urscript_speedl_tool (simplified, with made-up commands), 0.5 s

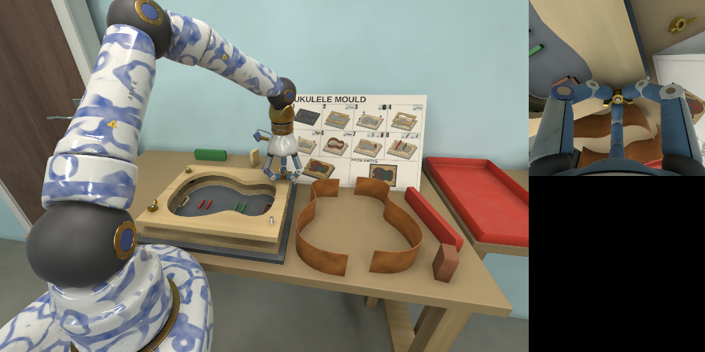R 41 392 647, 2 100 3, 92 -3 39, 17, tips 0 -16 133, 15 8 133, -15 9 133. Base. Camera 463, -2 51 86, 100 4 0

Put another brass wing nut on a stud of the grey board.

speedl(in_tool([0.000, 0.003, -0.002, -0.05, -0.06, 2.06]), a=5)
rq_move(250)
set_thumb([0.000, 0.000, 0.000])
set_index([0.000, 0.000, 0.000])
set_middle([0.000, 0.000, 0.000])
set_base([0.000, 0.000, 0.000])
